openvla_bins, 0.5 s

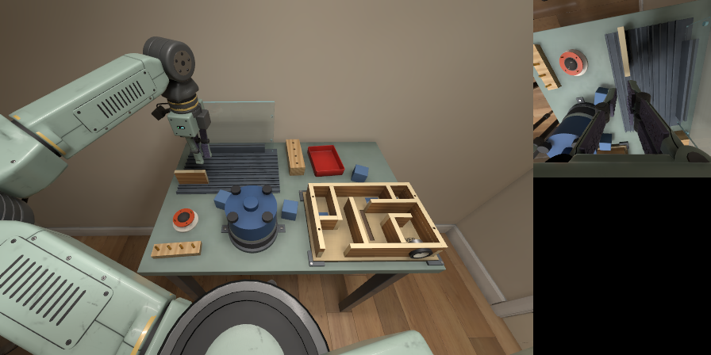R -184 -63 584, 0 66 75, 15 -74 65, 17. Base. Head -14 49. Camera 543, 0 -66 -75

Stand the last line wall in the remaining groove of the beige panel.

90 144 159 128 108 105 35 128 128 128 128 128
